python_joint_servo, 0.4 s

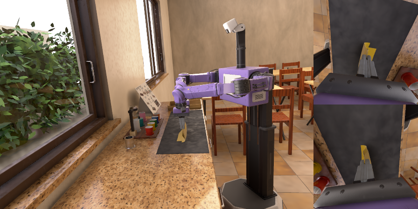R joints 93 23 85 90 -54 -105 37, 506 -35 92, 0 0 -100, -89 46 0, 2. L joints 96 28 80 74 -51 -101 -39, 593 136 92, 0 -1 -100, 90 -44 0, 2. Torso joints 792. Base. Camera 1090 1310 543, -28 -93 -23, -95 30 -10
right.servo_j([1.626, 0.394, 1.486, 1.566, -0.945, -1.825, 0.647])
right.gripper.move(0.002)
left.servo_j([1.674, 0.484, 1.395, 1.295, -0.893, -1.771, -0.687])
left.gripper.move(0.002)
torso.move(0.792)
base.move(0.000, 0.000, 0.000)

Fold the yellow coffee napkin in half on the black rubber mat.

right.servo_j([1.567, 0.382, 1.453, 1.669, -1.045, -1.747, 0.732])
right.gripper.move(0.000)
left.servo_j([1.623, 0.616, 1.378, 1.496, -0.994, -1.691, -0.648])
left.gripper.move(0.000)
